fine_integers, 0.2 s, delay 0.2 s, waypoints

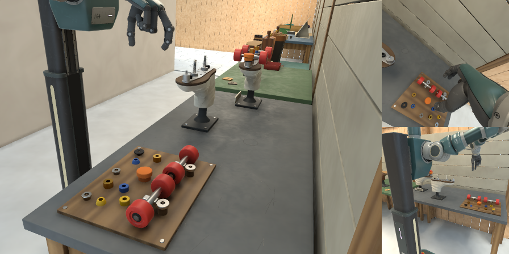R 457 -277 1106, 0 0 -100, 100 8 0, 73, tips 15 2 124, 24 88 126, 6 92 125, -10 40 66, -21 39 60. Base. Camera 814 -921 1199, -32 86 -40, 93 36 5
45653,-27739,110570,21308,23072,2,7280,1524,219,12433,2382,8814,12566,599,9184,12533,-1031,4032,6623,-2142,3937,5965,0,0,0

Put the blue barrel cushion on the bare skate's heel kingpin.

46025,-32686,102012,18955,25003,4,3787,1517,2074,12432,2383,7289,12563,597,7203,12537,-1037,4043,6590,-2070,3950,5925,-48,-84,1
